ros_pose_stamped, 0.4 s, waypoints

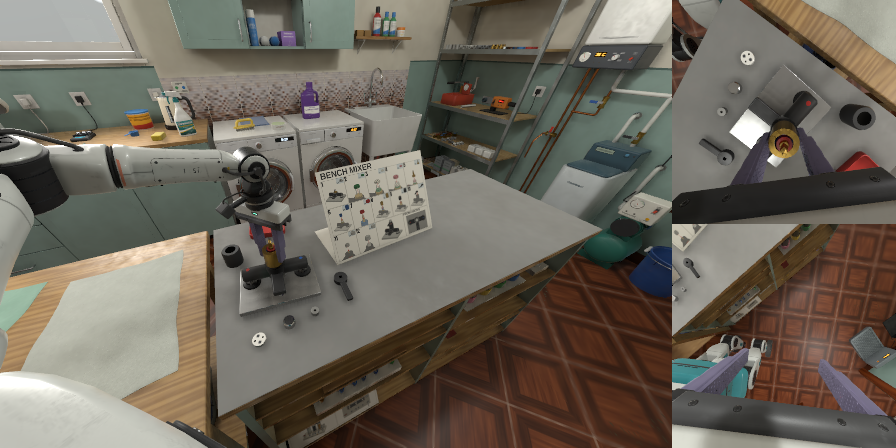R 290 -332 431, 0 0 -100, 0 -100 0, 128. L 489 361 113, 0 0 -100, 2 100 0, 49. Base. Head 22 38. Camera 150 33 558, 73 30 -61, 38 -93 0
right_pose: {position: {x: 0.2901, y: -0.3321, z: 0.4307}, orientation: {x: 1.000, y: -0.001, z: 0.000, w: 0.000}}
right_gripper: {position: 0.1280}
left_pose: {position: {x: 0.4886, y: 0.3613, z: 0.1125}, orientation: {x: 0.009, y: 1.000, z: 0.001, w: 0.000}}
left_gripper: {position: 0.0486}
base: {forward: 0.0000, left: 0.0000, turn_left: 0.000}
head: {pan: 0.389, tilt: 0.662}

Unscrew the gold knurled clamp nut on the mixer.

right_pose: {position: {x: 0.2901, y: -0.3321, z: 0.4308}, orientation: {x: 1.000, y: -0.001, z: 0.000, w: 0.000}}
left_pose: {position: {x: 0.4886, y: 0.3613, z: 0.1125}, orientation: {x: -0.422, y: 0.906, z: 0.001, w: 0.000}}
left_gripper: {position: 0.0371}
base: {forward: -0.0001, left: 0.0000, turn_left: 0.000}
head: {pan: 0.387, tilt: 0.662}
